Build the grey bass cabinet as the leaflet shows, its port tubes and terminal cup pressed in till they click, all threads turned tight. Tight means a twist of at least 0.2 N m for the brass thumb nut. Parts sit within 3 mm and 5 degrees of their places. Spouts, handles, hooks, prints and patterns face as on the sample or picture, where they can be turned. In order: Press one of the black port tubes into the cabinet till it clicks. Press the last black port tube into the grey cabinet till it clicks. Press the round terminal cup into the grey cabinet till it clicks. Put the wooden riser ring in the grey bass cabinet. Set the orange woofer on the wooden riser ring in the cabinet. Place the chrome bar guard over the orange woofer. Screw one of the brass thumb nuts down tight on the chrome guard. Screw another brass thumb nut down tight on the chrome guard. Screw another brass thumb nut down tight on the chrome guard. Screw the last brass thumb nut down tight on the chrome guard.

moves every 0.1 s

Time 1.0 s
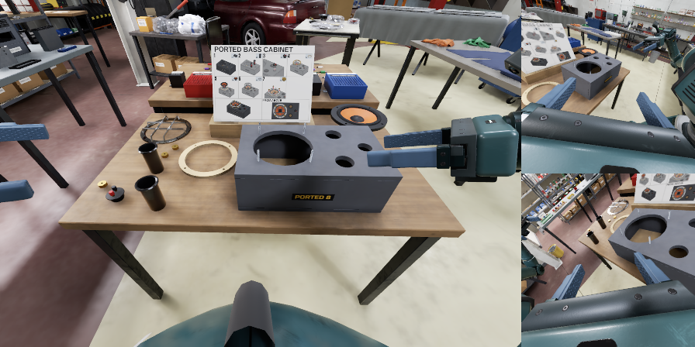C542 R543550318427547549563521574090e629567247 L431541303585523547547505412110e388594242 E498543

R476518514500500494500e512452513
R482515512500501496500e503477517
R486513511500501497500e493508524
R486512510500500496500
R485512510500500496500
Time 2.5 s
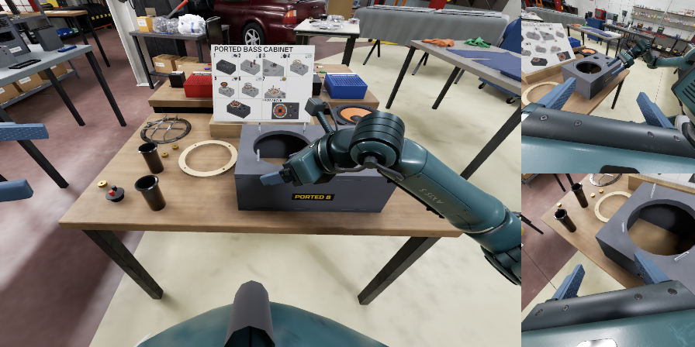C542 R509580339446568549567500574090e601576289 L431541303585523547547505412110e388594242 E498543

R500500500
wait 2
B500501500
B500504500
B501508499
B501512498
B502516498
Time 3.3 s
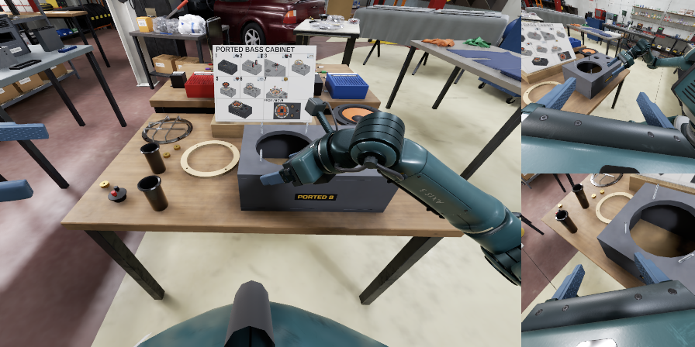C542 R509580339446568549567500574090e601576289 L431541303585523547547505412110e388594242 E498543

B502519498
B502523498
B502526497
B503529497
B503530497
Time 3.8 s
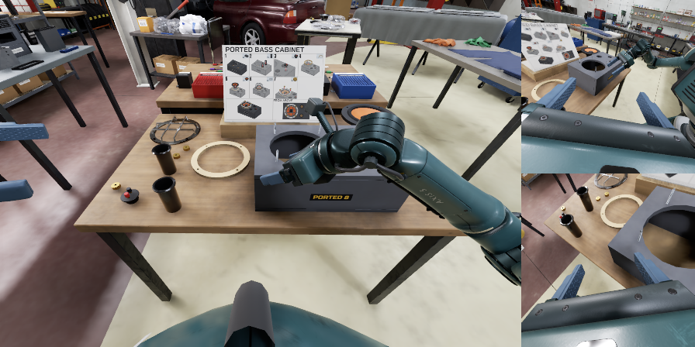C542 R509580339446568549567500574090e601576289 L431541303585523547547505412110e388594242 E498543

B503533496
B503534496
B503537496
B504538496
B504537496
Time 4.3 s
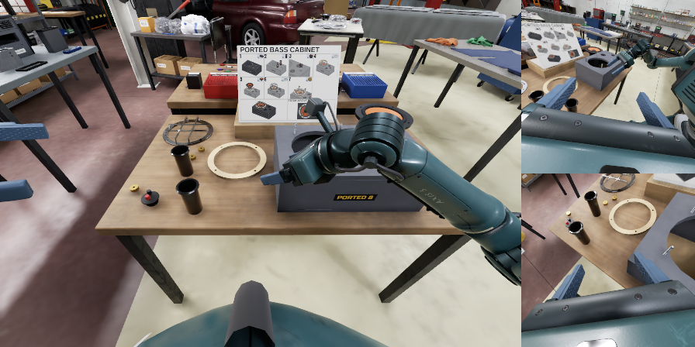C542 R510580339446568549567500574090e601576289 L431541303585523547547505412110e389594242 E498543

B504537496
R500500500 B503537496
B503537496
B503536496
B503535496
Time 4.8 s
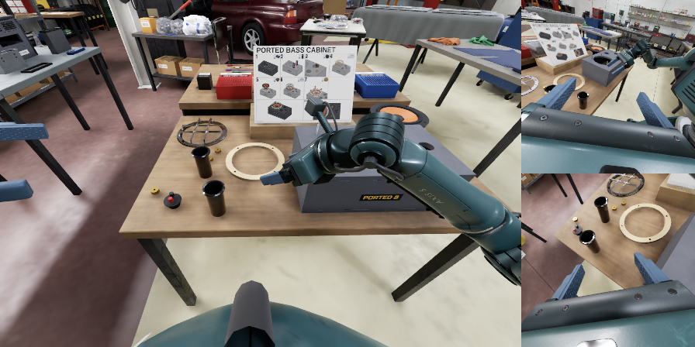C542 R509580339446568549567500574090e601576289 L431541303585523547547505412110e388594242 E498543

B503532496
B503530496
B503528497
B503525497
B502521498
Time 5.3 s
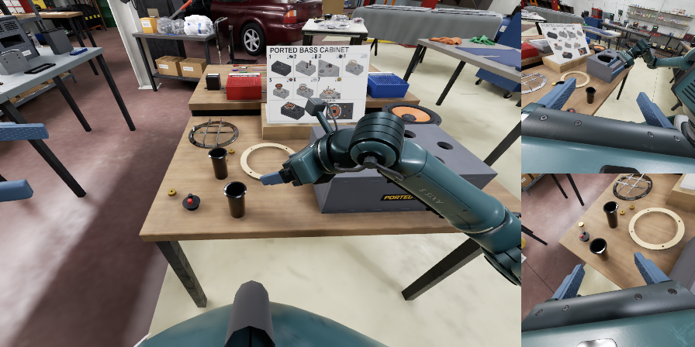C542 R509580339446568549567500574090e600576289 L431541303585523547547505412110e387594242 E498543

B501518498
B501515498
B501511499
B501507500
hold
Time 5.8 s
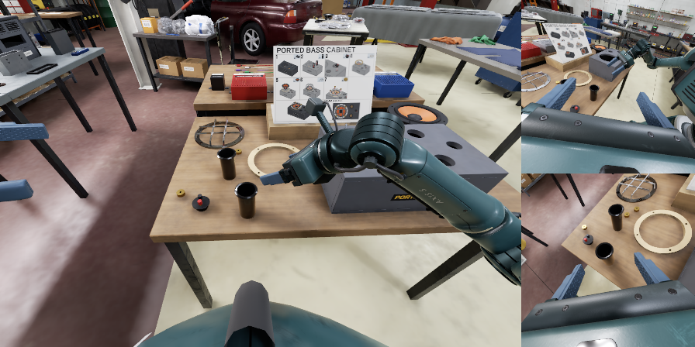C542 R509580339446568549567500574090e601576289 L431541303585523547547505412110e388594242 E498543

hold
hold
hold
hold
R494503503
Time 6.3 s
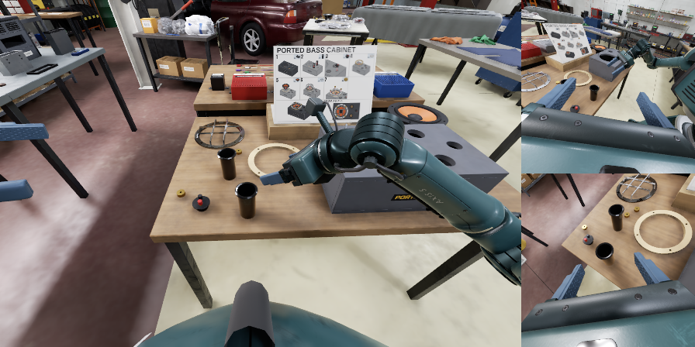C542 R509580339446568549567500574090e601576289 L431541303585523547547505412110e388594242 E498543

R487506507
R477510513
R470514517
R466516519
R466518519
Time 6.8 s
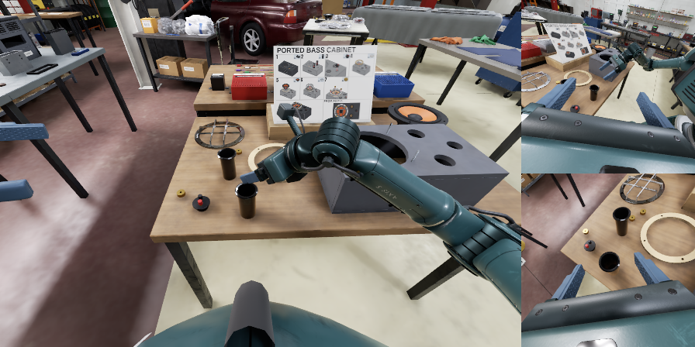C542 R496586346446568549567500574090e589580295 L431541303585523547547505412110e388594242 E498543

R474521514500501500500
R484522508
R493517504
R498510502
R500505500
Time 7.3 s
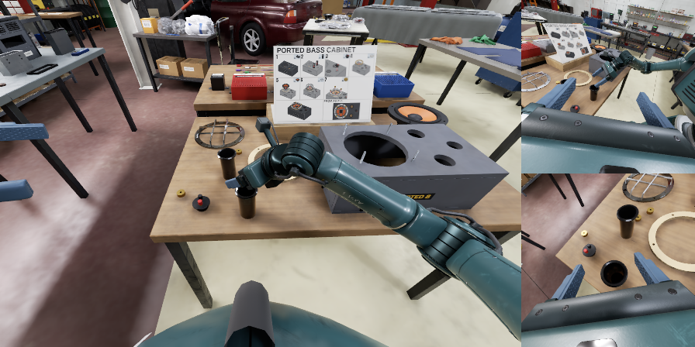C542 R488596351446568550568500574090e582584296 L431541303585523547547505412110e388594242 E498543

hold
hold
hold
hold
R501506501500500500492
R501513501
